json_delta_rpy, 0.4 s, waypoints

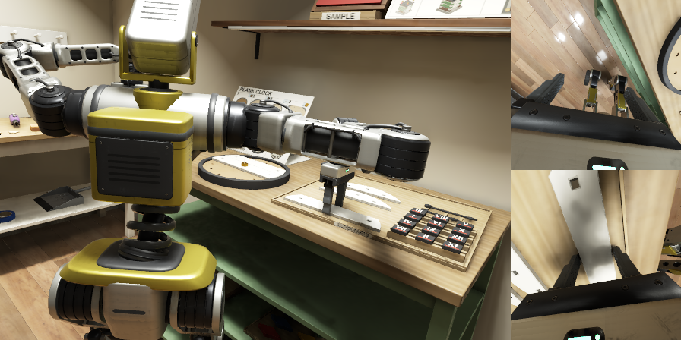R 171 -437 28, 0 0 -100, -78 62 0, 62. L 360 162 171, 0 0 -100, 0 -100 0, 110. Base. Camera -744 -204 388, 96 -2 -29, 1 -100 8

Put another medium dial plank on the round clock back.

{"right": {"position": {"x": 0.1, "y": 0.0, "z": 6.9}, "grip": 0.42}, "left": {"position": {"x": 0.3, "y": -0.6, "z": 0.6}}}
